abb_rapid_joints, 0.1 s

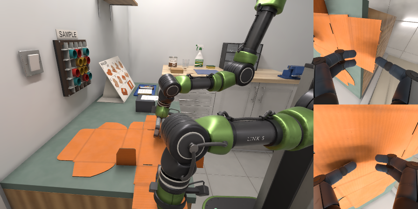R joints -20 10 81 -19 -86 -68, 538 -45 835, 17 40 -90, -7 92 40, 38, tips 0 -28 128, 12 28 130, -12 28 130. L joints 12 7 86 -8 -83 -101, 526 259 846, 12 -50 -86, 7 86 -50, 40, tips 0 29 130, 12 -28 130, -12 -28 130. Torso joints 721. Base. Camera 547 569 1240, -1 -93 -38, -100 -1 3
T_ROB_R: MoveAbsJ [-19.7,9.7,80.6,-18.7,-86.4,-67.9], vmax, fine, tool0;
T_ROB_R: g_MoveTo 38.4;
T_ROB_R: Set_thumb [0.0,-28.0,128.4];
T_ROB_R: Set_index [11.5,27.5,130.5];
T_ROB_R: Set_middle [-11.5,27.5,130.5];
T_ROB_L: MoveAbsJ [12.0,6.7,85.8,-8.1,-82.8,-101.1], vmax, fine, tool0;
T_ROB_L: g_MoveTo 39.6;
T_ROB_L: Set_thumb [0.0,29.1,129.8];
T_ROB_L: Set_index [11.5,-27.5,130.4];
T_ROB_L: Set_middle [-11.5,-27.5,130.4];
Set_torso [720.5];
Set_base [0.0,0.0,0.0];

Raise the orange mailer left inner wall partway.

T_ROB_R: MoveAbsJ [-19.1,9.7,78.5,-17.5,-84.2,-68.1], vmax, fine, tool0;
T_ROB_R: g_MoveTo 57.6;
T_ROB_R: Set_thumb [0.0,-49.5,134.4];
T_ROB_R: Set_index [11.5,27.6,130.4];
T_ROB_R: Set_middle [-11.5,27.6,130.4];
T_ROB_L: MoveAbsJ [11.7,7.2,82.3,-8.3,-80.0,-100.4], vmax, fine, tool0;
T_ROB_L: g_MoveTo 40.1;
T_ROB_L: Set_thumb [0.0,29.4,129.8];
T_ROB_L: Set_index [11.5,-27.8,130.5];
T_ROB_L: Set_middle [-11.5,-27.8,130.5];
Set_torso [719.5];
Set_base [0.1,0.0,0.0];
